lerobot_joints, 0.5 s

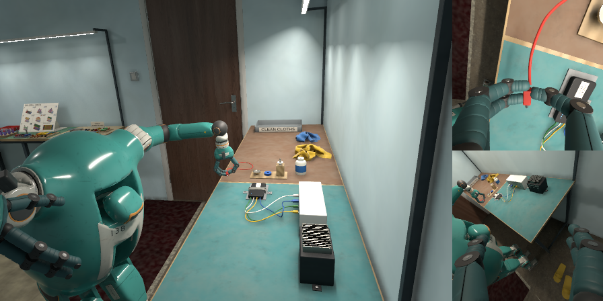R joints 11 80 51 113 132 -93 88, 331 -335 367, 29 73 -61, 73 -59 -35, 126, tips 0 -75 146, 12 74 147, -12 74 147. L joints -30 69 47 113 -104 93 22, 238 594 72, 5 9 -99, 92 37 8, 3, tips 0 12 129, 12 -5 129, -12 -12 130. Torso joints 454. Base. Camera 764 -623 631, -38 87 -31, 93 37 -7
{"right_j1.pos": 11.4, "right_j2.pos": 80.4, "right_j3.pos": 50.7, "right_j4.pos": 112.6, "right_j5.pos": 132.1, "right_j6.pos": -92.8, "right_j7.pos": 87.9, "right_grip.pos": 100, "right_thumb_x.pos": 0.0, "right_thumb_y.pos": -74.9, "right_thumb_z.pos": 145.6, "right_index_x.pos": 11.5, "right_index_y.pos": 73.6, "right_index_z.pos": 146.7, "right_middle_x.pos": -11.5, "right_middle_y.pos": 73.6, "right_middle_z.pos": 146.7, "left_j1.pos": -29.6, "left_j2.pos": 69.5, "left_j3.pos": 46.7, "left_j4.pos": 113.2, "left_j5.pos": -104.1, "left_j6.pos": 93.4, "left_j7.pos": 22.3, "left_grip.pos": 2, "left_thumb_x.pos": 0.0, "left_thumb_y.pos": 11.6, "left_thumb_z.pos": 128.9, "left_index_x.pos": 11.5, "left_index_y.pos": -5.0, "left_index_z.pos": 129.2, "left_middle_x.pos": -11.5, "left_middle_y.pos": -11.6, "left_middle_z.pos": 130.3, "t1.pos": 454.2, "forward.pos": 0.0, "left.pos": 0.0, "turn_left.pos": 0.0}

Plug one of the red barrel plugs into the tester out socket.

{"right_j1.pos": 11.4, "right_j2.pos": 80.3, "right_j3.pos": 50.8, "right_j4.pos": 112.5, "right_j5.pos": 132.1, "right_j6.pos": -92.9, "right_j7.pos": 87.8, "right_grip.pos": 100, "right_thumb_x.pos": 0.0, "right_thumb_y.pos": -74.9, "right_thumb_z.pos": 145.6, "right_index_x.pos": 11.5, "right_index_y.pos": 73.6, "right_index_z.pos": 146.8, "right_middle_x.pos": -11.5, "right_middle_y.pos": 73.6, "right_middle_z.pos": 146.8, "left_j1.pos": -29.6, "left_j2.pos": 69.5, "left_j3.pos": 46.7, "left_j4.pos": 113.2, "left_j5.pos": -104.1, "left_j6.pos": 93.4, "left_j7.pos": 22.3, "left_grip.pos": 0, "left_thumb_x.pos": 0.0, "left_thumb_y.pos": -5.0, "left_thumb_z.pos": 117.0, "left_index_x.pos": 11.5, "left_index_y.pos": 6.9, "left_index_z.pos": 121.3, "left_middle_x.pos": -11.5, "left_middle_y.pos": 5.1, "left_middle_z.pos": 121.0, "t1.pos": 454.2, "forward.pos": -1.0, "left.pos": -5.0, "turn_left.pos": 0.0}
